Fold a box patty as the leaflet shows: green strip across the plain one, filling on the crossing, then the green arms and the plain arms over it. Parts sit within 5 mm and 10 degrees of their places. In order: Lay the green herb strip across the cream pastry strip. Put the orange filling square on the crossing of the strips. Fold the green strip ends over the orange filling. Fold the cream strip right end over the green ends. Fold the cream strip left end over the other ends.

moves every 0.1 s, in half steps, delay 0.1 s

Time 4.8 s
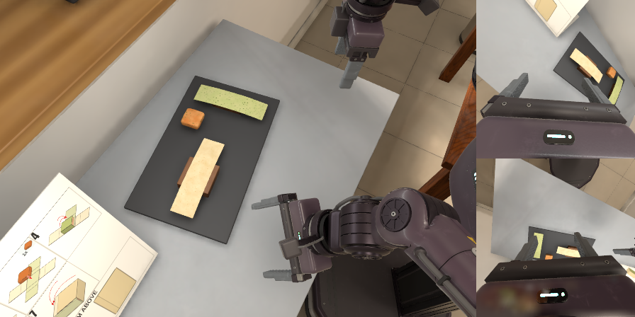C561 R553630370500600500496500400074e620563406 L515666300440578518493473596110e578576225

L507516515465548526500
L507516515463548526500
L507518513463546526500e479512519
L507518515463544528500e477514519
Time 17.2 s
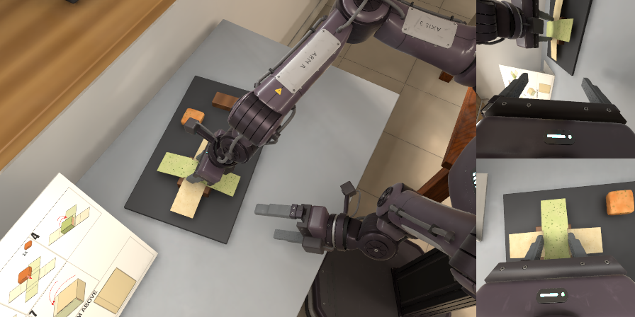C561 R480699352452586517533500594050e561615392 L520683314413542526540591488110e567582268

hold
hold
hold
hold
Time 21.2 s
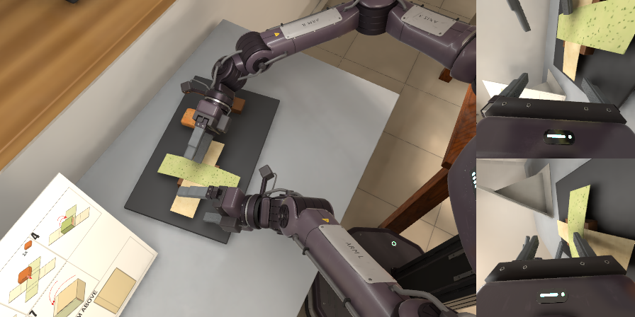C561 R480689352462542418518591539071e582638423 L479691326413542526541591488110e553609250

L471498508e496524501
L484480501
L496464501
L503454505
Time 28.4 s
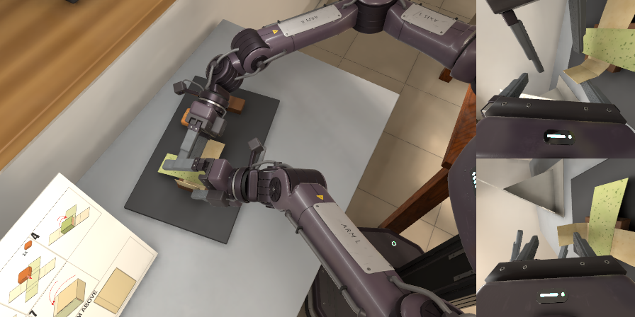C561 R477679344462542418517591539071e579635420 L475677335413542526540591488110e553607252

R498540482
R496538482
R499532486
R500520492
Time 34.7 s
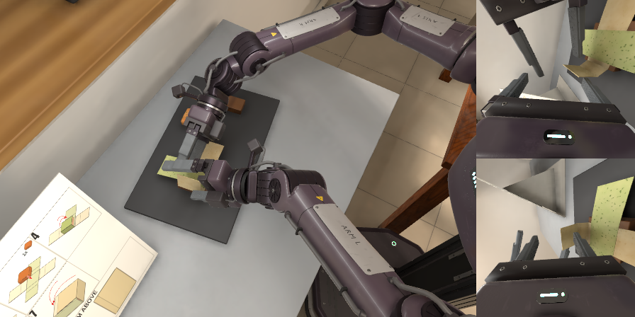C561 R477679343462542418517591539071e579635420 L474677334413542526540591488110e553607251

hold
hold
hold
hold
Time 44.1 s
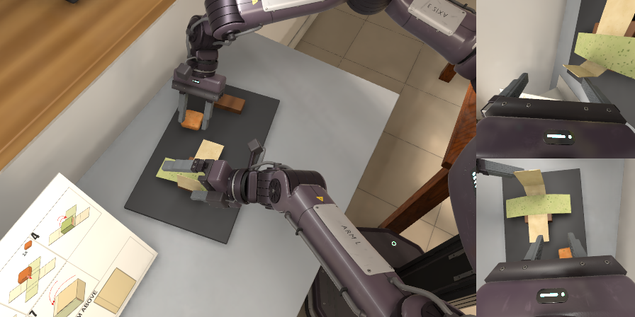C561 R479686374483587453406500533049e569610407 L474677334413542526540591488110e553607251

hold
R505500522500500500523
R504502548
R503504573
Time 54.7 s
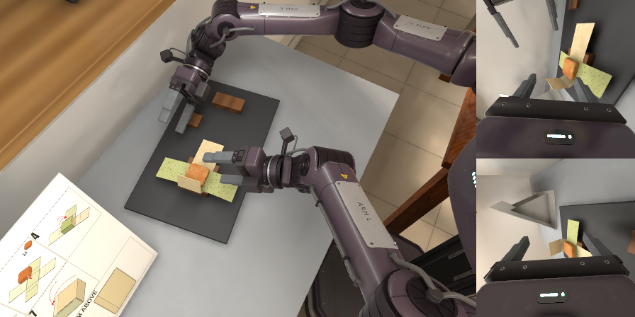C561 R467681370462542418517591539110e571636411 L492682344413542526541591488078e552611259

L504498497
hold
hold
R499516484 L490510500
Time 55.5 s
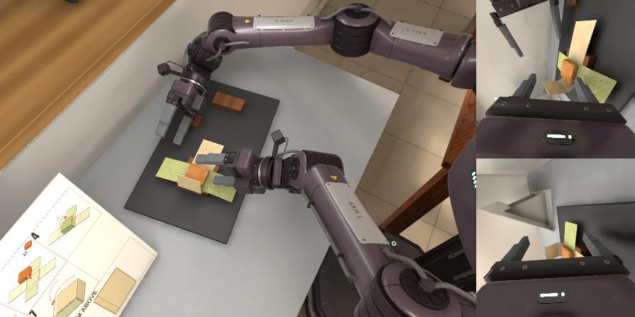C561 R464689362463542417518591538110e567640404 L486688346413542526541591488078e552614262

R489518459 L487504505
R490508463 L494500501
R491498467
R498476480
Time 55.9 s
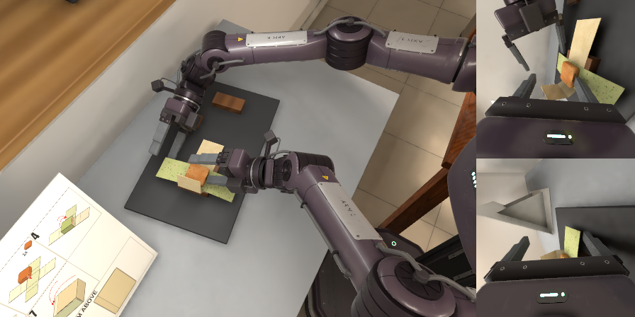C561 R460692355463542417518591538110e564641398 L484688347413542526541591488078e552614263

R506458491
R513448495
R520446490
R530452486
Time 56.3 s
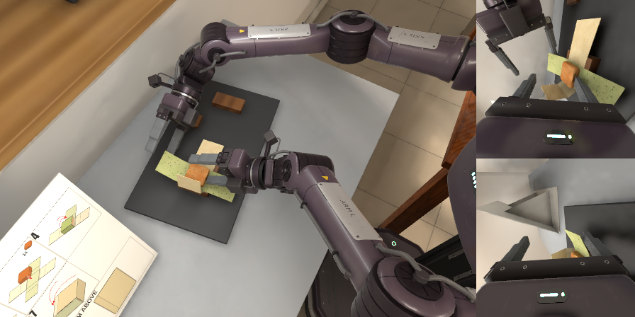C561 R462682353462542418518591538110e567638404 L484688347413542526541591488078e552614263

R539460482
R546470478
R549478480
R545486482
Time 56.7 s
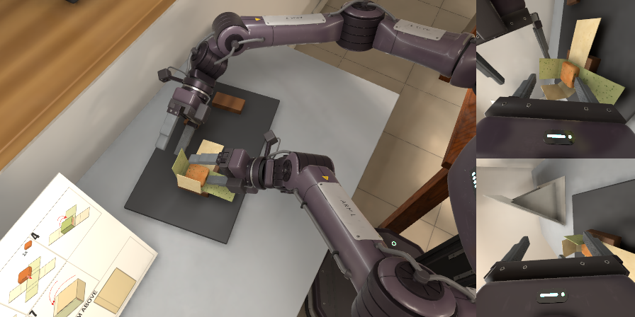C561 R471675350462543418518590539110e575641414 L484688347413542526541591488078e552614263

R537496484
R530512486
R524520489
R523522491
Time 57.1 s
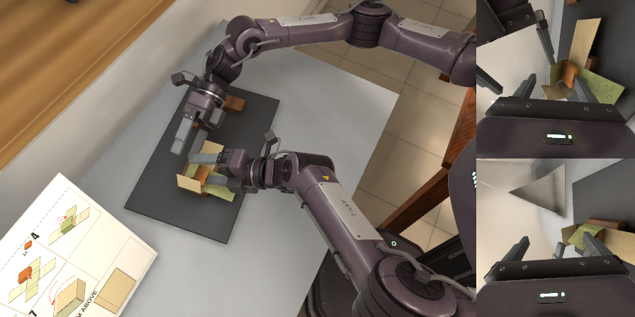C561 R477677347462543418518590539110e580645418 L484688347413542526541591488078e552614263

R519520492 L507496496500500500477
R513514495 L529488490
R507506496 L551480481
L577484465
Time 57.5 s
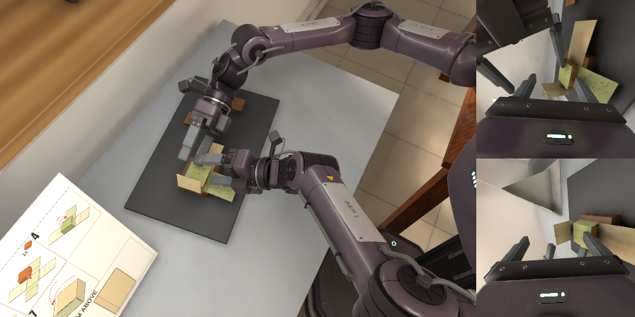C561 R480681347462542418518591538110e582647420 L490687345413543526541590488064e552613260

L594496454
L599512446
R504500497 L585526449
L539538471
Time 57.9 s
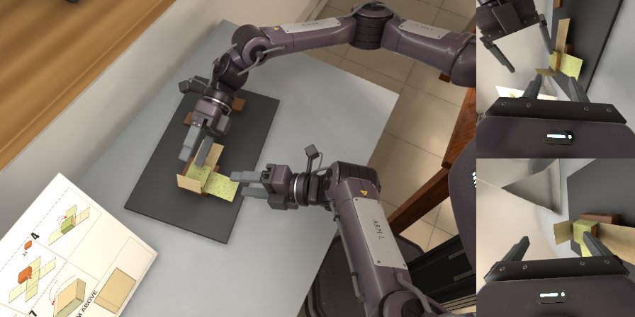C561 R480681346462542418518591538110e582647420 L509689335413542526541591488055e552616252

L495544495
L486528503
hold
hold
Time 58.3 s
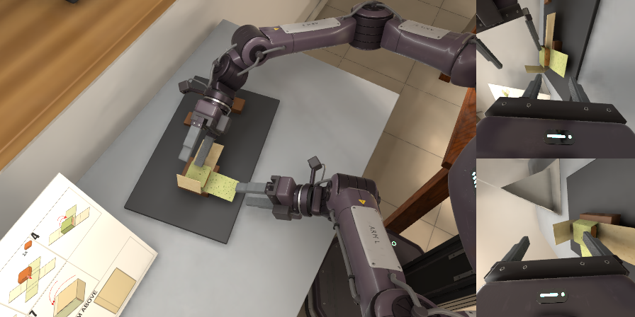C561 R480681347463542417518591538110e582647420 L508695334413542526540591488055e551617254

L504498497
hold
R502498498
L504502499
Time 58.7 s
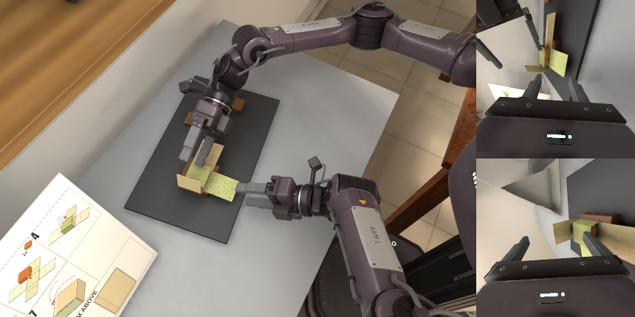C561 R480681346463542418518591538110e582647420 L508695334413542526541591488055e551617254

hold
hold
L502498498
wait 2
R496498499 L490506502
R492498502 L477512507
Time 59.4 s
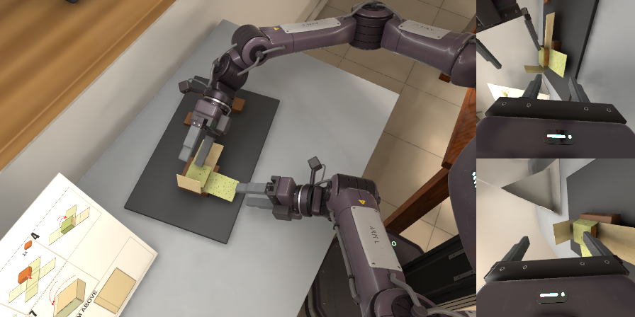C561 R480681346463542418518591538110e581646419 L508695334413542526541591488055e551617255

R494500501 L471512508
L471508508
L473502508
L477496507
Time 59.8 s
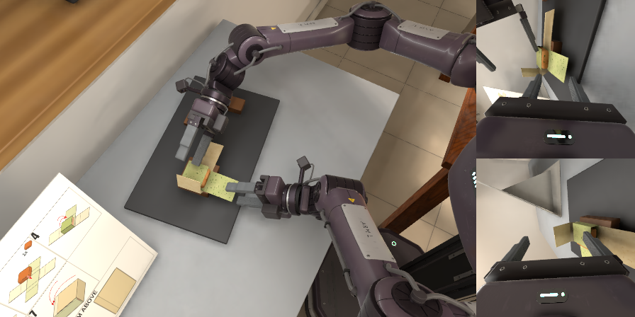C561 R478681347463542417518591538110e580646419 L501698337413542526541591488055e552615259

L486478503
L496462499
L494452501
L489452504
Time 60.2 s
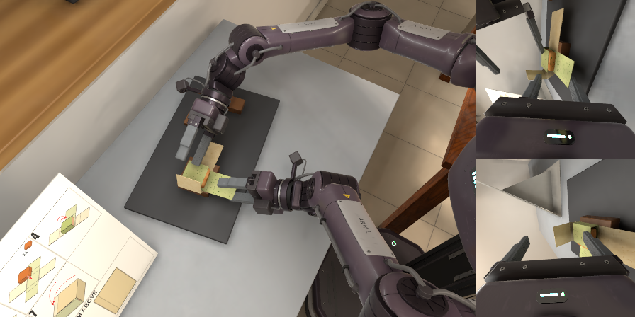C561 R478681347462542418518591538110e580646419 L498693338413542526541591488055e552612257

L477456509
L470462512
L464470516
L459478517
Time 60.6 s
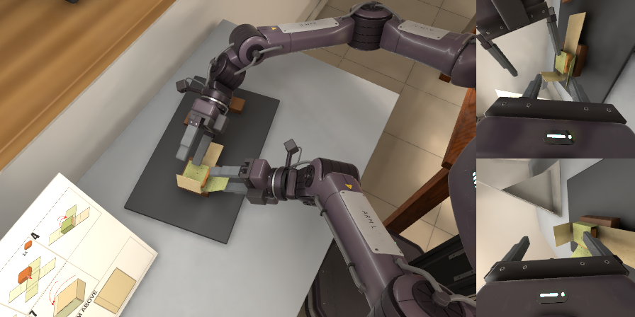C561 R478681347462542418518591538110e580646419 L492684340413543526541591488055e553608258

L457484517
L458492515
L464500512
L473506508
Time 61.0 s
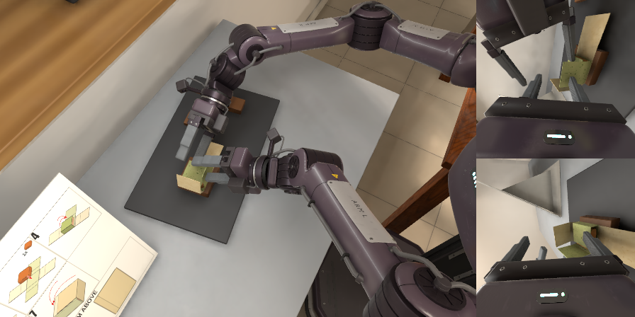C561 R478681347462542418518591538110e580646419 L482682344413543526541590488055e553609262

L486504503
R504498497
hold
hold
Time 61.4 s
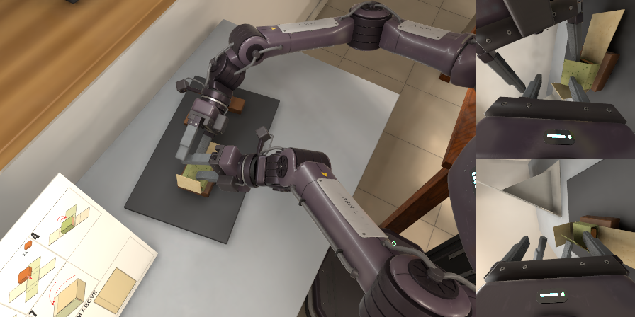C561 R478681347462542418518591538110e581646419 L479683345413543526541591488055e553610263

hold
hold
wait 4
R502496498 L502498498
R504494501
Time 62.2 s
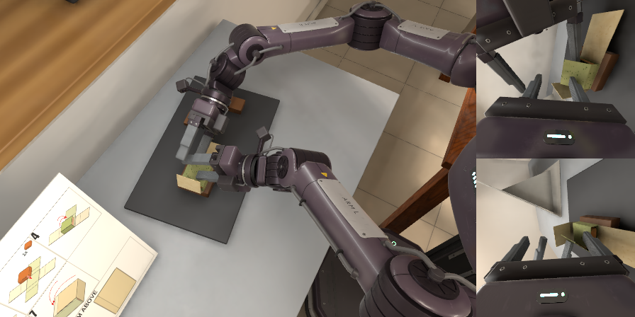C561 R478681347463542418518591538110e580646419 L479683345413542526541591488055e553610263

R515490521 L500500498
R526488548 L498502498
R538488576 L498506500
R548492592 L500510500
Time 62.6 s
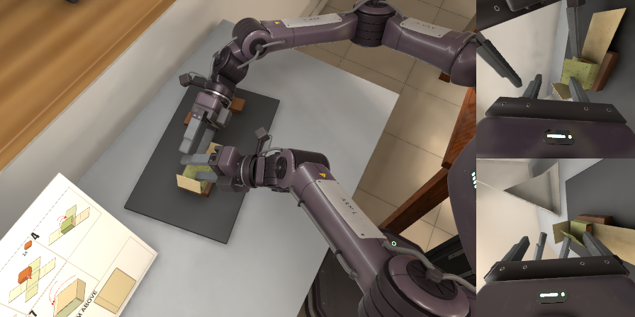C561 R482679354462542418518591538110e586644424 L478683345413542526541591488055e553610263

R549508598 L502514498
R545524587 L504512497
R526540548 L502508498
R508542507 L501504496
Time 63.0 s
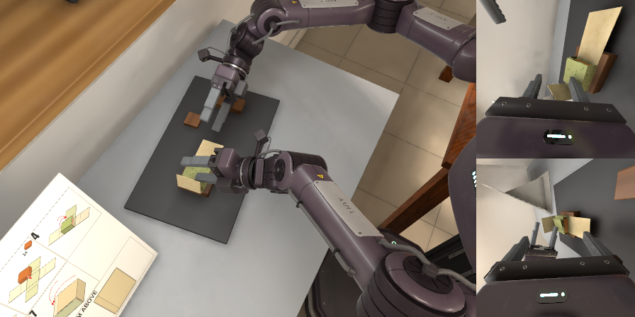C561 R491682375462542418518591538110e596643431 L479686345413542526541591488055e553612264

R500528490 L501502496
hold
L504500497
hold
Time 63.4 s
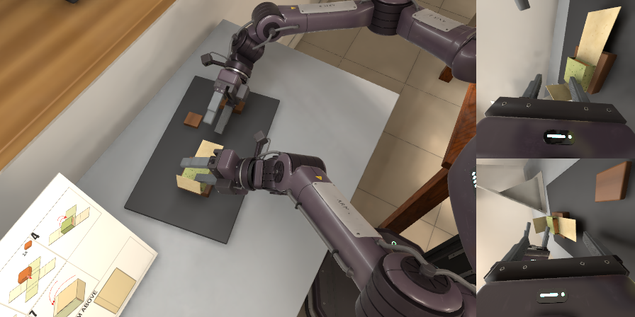C561 R491688374463542417518591538110e595644430 L478687345413542526541591488055e553612264

hold
hold
hold
hold
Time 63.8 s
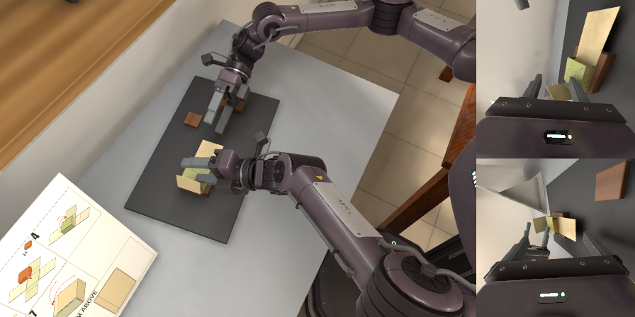C561 R491687374463542418518591538110e595644430 L478687345413542526540591488055e553612264

R502498500
hold
R502498498
hold
hold
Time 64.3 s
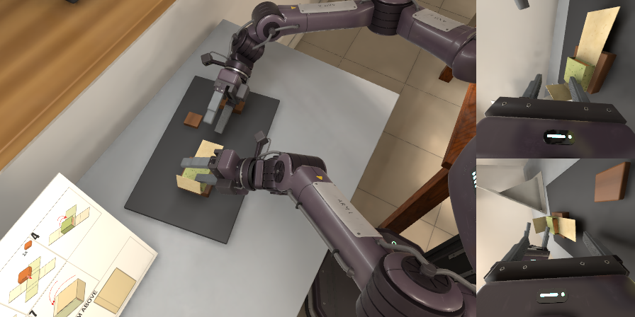C561 R491688375463542418518591538110e595644430 L478687345413542526540591488055e553612264

R497506484
R490514473
R487514468
R487508466500500502500
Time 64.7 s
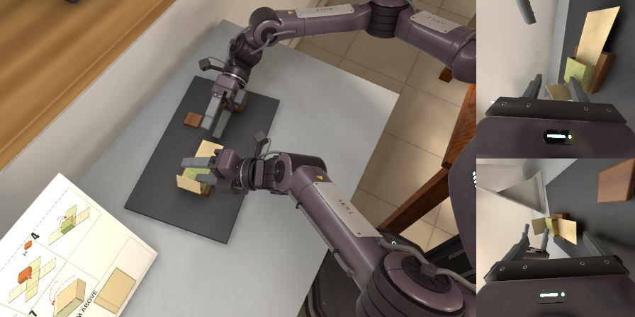C561 R489690370463542417518591538110e592646428 L478687345413542526540591488055e553612264

R489504468
R490496471
R494478481
R498462488
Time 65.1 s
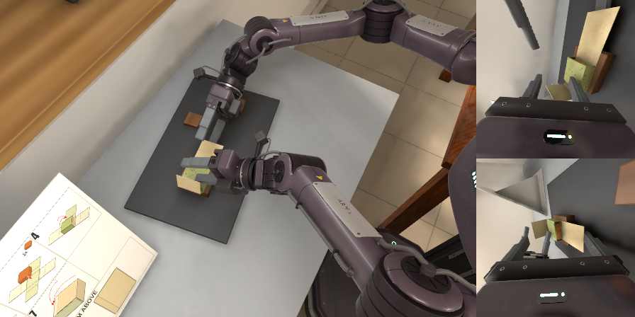C561 R486689365462542418517591538110e590647426 L478687345413542526540591488055e553612264

R499454486
R495452478
R491458469
R490462463
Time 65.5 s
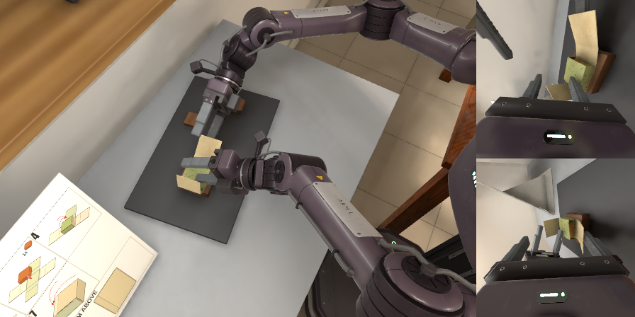C561 R484680361462542418517591539110e588645425 L478687345413542526540591488055e553612264

R489470457
R486478454
R486486452
R486492454
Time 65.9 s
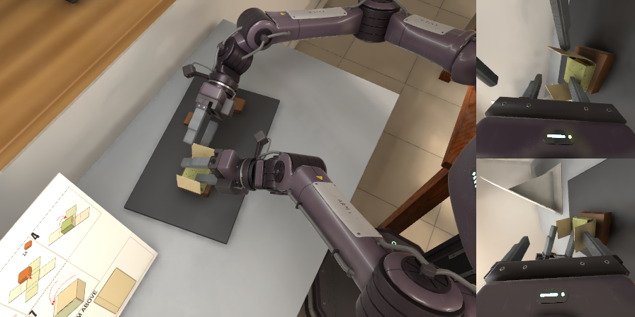C561 R481675351462542418517591539110e584644422 L478687345413542526540591488055e553612264

R490500461
R491506469
R496504482
hold
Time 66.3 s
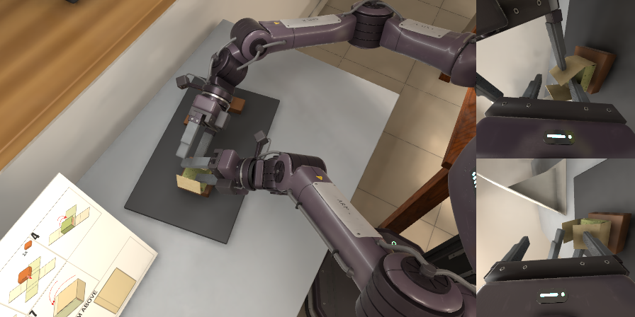C561 R479676345462542418517591539110e580645419 L478687345413542526540591488055e553612264

hold
hold
hold
hold
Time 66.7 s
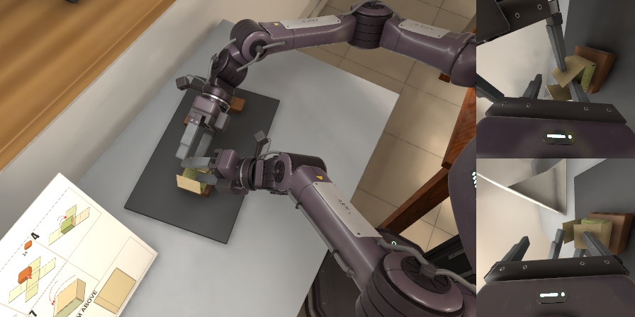C561 R479676345462542418517591539110e581645419 L478687345413542526540591488055e553612264

L507500496
L511500494
hold
hold
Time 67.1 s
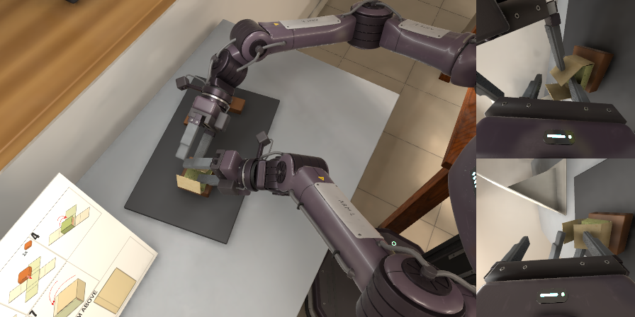C561 R479676345462542418517591539110e581645419 L480687345413542526541591488055e553612263

L496498499
L494498501
L496496499
L504494497
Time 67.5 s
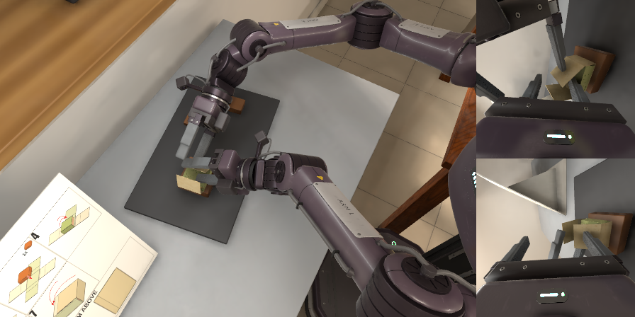C561 R479676345462542418517591539110e581645419 L479687345413543526541591488055e553612264

R504500497 L521492492
R504502499 L537492484
R504506501 L543488462
R505510503 L535488444
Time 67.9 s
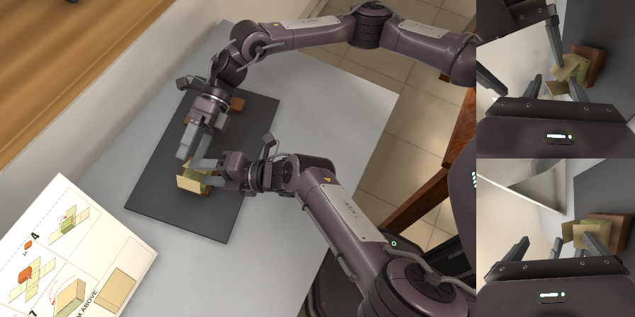C561 R479677345462542418517591538110e581646419 L485685341413542526541591488055e553609259

R505512505 L509500437
R506510507 L484510442
R505508505 L469512468
R504504501 L465508497
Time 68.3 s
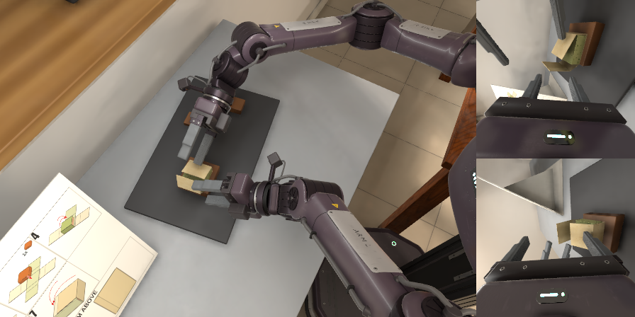C561 R479679346462542418517591539110e582646420 L483687330413542526541591488055e554606252

R502502500 L468504513
R502502498 L474500514
R504500499 L487498507
R507500503
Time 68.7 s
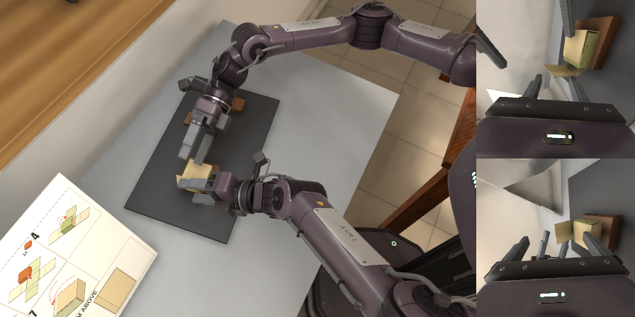C561 R479680347462542418517591538110e582647420 L477687333413542526541591488055e553608255

R507500505 L502498498
R507500505
hold
hold
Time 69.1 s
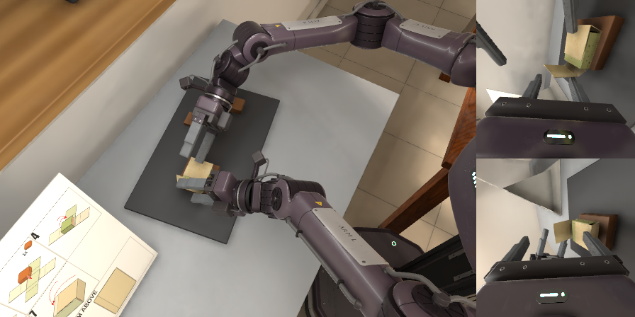C561 R480680348462542418517591539110e583646420 L477687333413542526541591488055e553608255

R502500498
hold
hold
L506500507
L510500516502500502500
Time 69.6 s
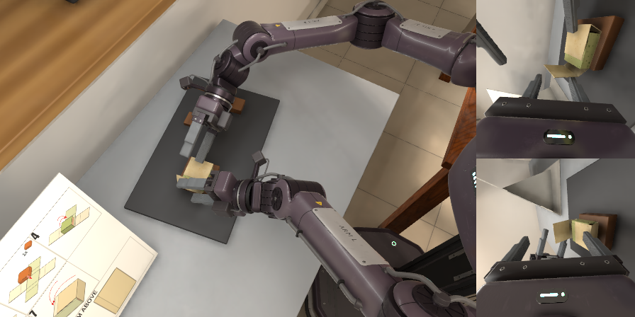C561 R480680348462542418517591539110e582646420 L477688334413542526541591488055e553608256

L512498520
L510498516500500500500
L506498511
L506498507
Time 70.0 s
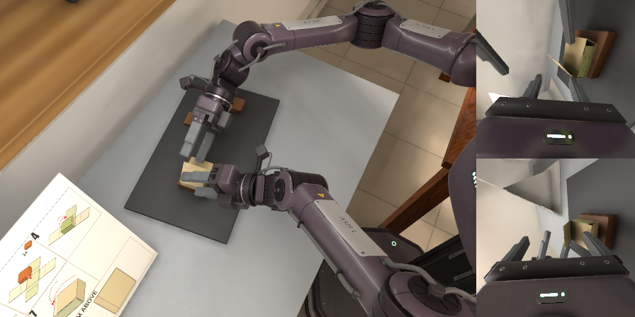C561 R480680348462542418517591539110e582646420 L479687338413542526540591488055e553609258

L505498503
L502500502
L502500502
L502496500
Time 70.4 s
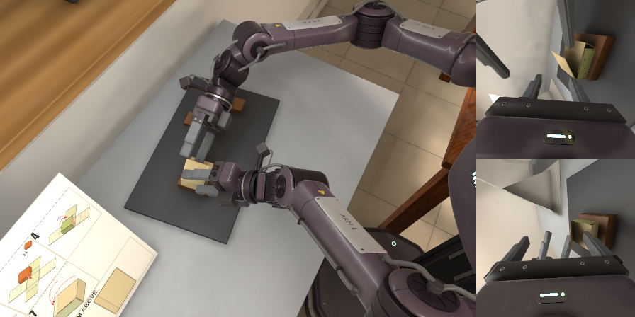C561 R480680348462542418517591539110e582646420 L479687339413542526540591488055e553610259

L502486498
L502478498
L504482501
L506494507
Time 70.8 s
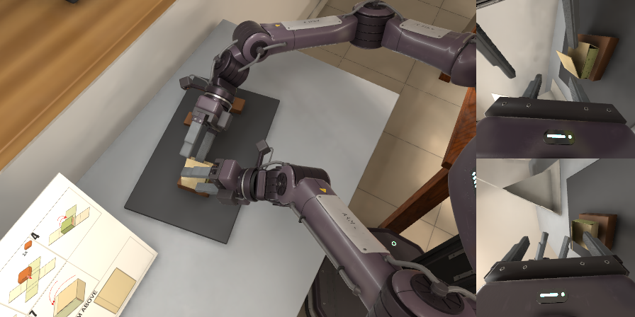C561 R480680348462542418517591539110e582646420 L479685339413542526540591488055e553608258

L506500507
L502504502
hold
L502502498
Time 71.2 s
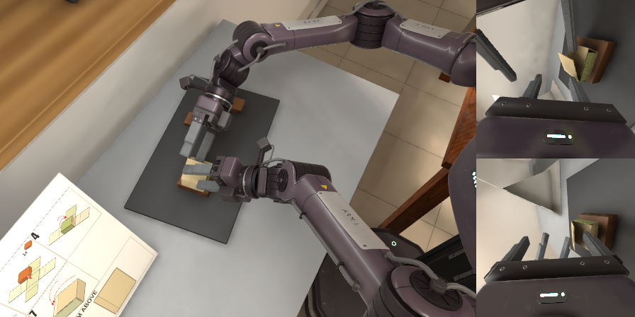C561 R480680348462542418517591539110e582646420 L480685340413542526540591488055e553609259

L502502498
L502504498
hold
hold
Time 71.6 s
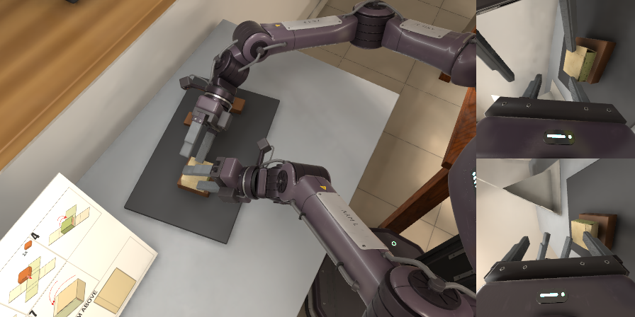C561 R480680348462542418517591539110e582646420 L480686340413542526540591488055e553609260

hold
L501500494
L500500492
L500500490
L500500490
